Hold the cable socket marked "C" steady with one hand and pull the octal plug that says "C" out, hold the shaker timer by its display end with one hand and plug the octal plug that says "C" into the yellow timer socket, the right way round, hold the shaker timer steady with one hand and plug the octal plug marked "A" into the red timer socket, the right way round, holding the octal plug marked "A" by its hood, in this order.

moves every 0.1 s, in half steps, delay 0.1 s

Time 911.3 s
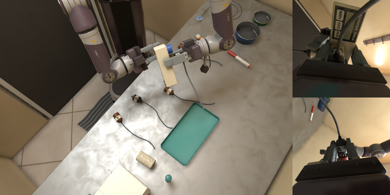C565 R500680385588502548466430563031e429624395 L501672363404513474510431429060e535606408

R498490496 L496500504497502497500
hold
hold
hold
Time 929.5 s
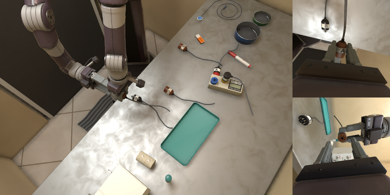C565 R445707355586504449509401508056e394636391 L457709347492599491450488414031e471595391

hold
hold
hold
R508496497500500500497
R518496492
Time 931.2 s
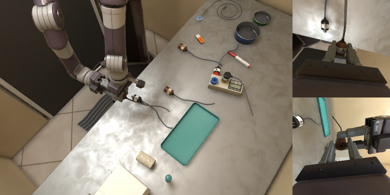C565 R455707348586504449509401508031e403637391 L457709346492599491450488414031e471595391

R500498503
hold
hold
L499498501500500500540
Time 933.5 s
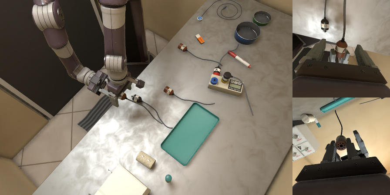C565 R455707348586504449551489586031e402637393 L457709346492599491450489414086e471595391

R500498503407496556500
R500498503408496554500
R499498501409496553500
R499496501412496553500
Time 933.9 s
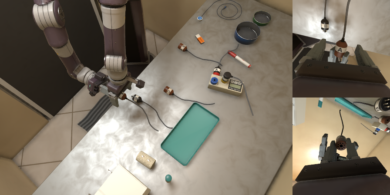C565 R455707348586504449534570563031e402638395 L457709346492599491450489414086e471595391

R500496503418496550500
R501498501424496545500
R501498501435496539500
R500498503453498528500
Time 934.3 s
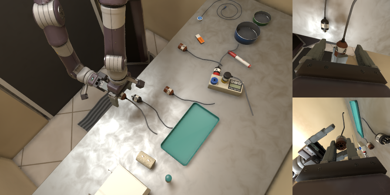C565 R455707348586504449502599511031e402638396 L457709346492599491450489414086e471595391

R500498503468498517500
hold
R500498503496500502500
hold
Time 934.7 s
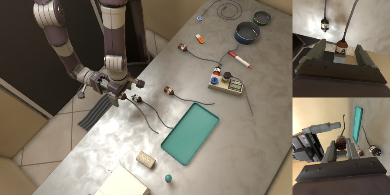C565 R455707348586504449491599492031e402638396 L457709346492599491450489414086e471595391

hold
L504496501500500500465
L506496500500500500460
L503496500500500500460
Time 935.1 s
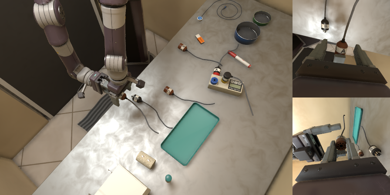C565 R455707348586504449491599492031e402638396 L457709346492599492450489414048e471595391

L501498501500500500460
L500498503500500500461
hold
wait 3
R499498501499500501517
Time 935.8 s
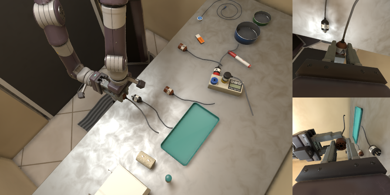C565 R455707348586504449491599492031e402638396 L457709346492599492450489414031e472595391

hold
hold
hold
R499498504
R493498507
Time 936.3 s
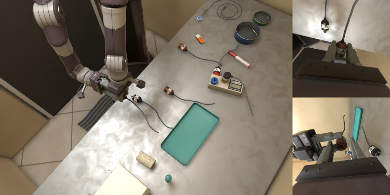C565 R455707348586504449490599492048e402638396 L457709346492599492450489414031e472595391

R477498517
R456496528
R444494535
R438494539
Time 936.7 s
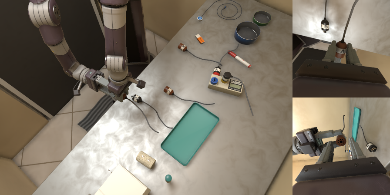C565 R447707353586505449490599492048e396636396 L457709346492599492450489414031e472595391

R451494531 L500502500
R468496520e472500499 L500510500497500500500
R485498511 L500526497
L498550496497500500500
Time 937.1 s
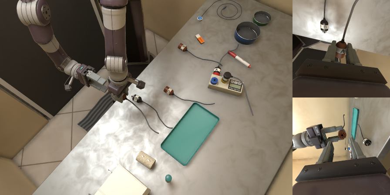C565 R439707358586504449490599492048e389635397 L457712346492599491450488414031e471598391

L498570490494498500500
L498584490493498499500
L497586489493498499500
L497582492493498502500
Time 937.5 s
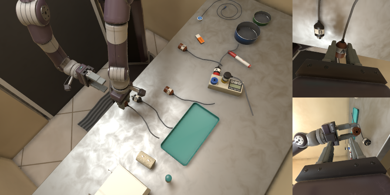C565 R439707358586504449490599492048e389635397 L456729343493599488451486414031e470614388

L498568496
L499550499
L500532500497500500500
L501518501
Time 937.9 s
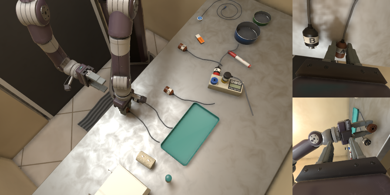C565 R439707358586504449490599492048e389635397 L456741342492599486451484414031e470626389

R500498503 L501506501
hold
hold
hold
L500500503500500500521
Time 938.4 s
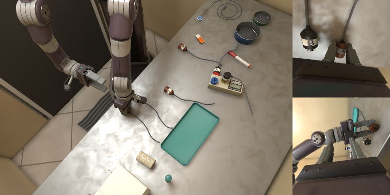C565 R439707358586504449490599492048e389636397 L456741342492599486451484414031e470627389

hold
hold
hold
L500492503
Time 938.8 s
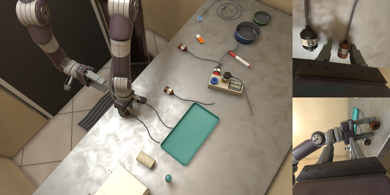C565 R439707358586504449490599492048e389635397 L456742342492599486451484414052e470627389

L502480504
L505460507
L509436511
L519422515
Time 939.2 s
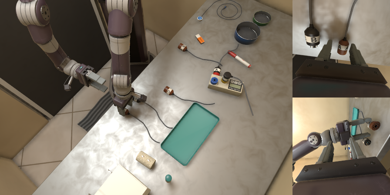C565 R439707358586504449490599492048e389636397 L457734343492599485451483414052e471618388

L532416515
L536428514501500499500
L530450508
L520472507
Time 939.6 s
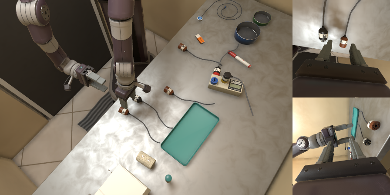C565 R439707358586504449490599492048e389636397 L462720345492599485451483415052e474605389

L509488505
hold
hold
hold
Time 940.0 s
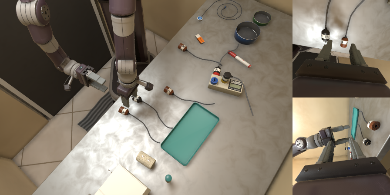C565 R439707358586504449490599492048e389635397 L464718346492599486451484414052e475601389

hold
hold
hold
hold
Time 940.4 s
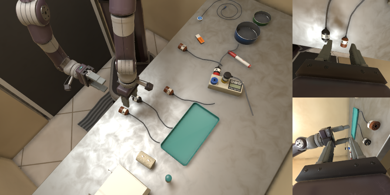C565 R439707358586504449490599492048e389635397 L464718346492599486451484414052e475601389

hold
hold
hold
hold
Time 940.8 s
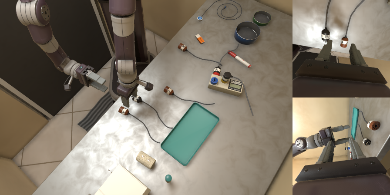C565 R439707358586504449490599492048e389635397 L464718346492599486451484414052e475601389

done
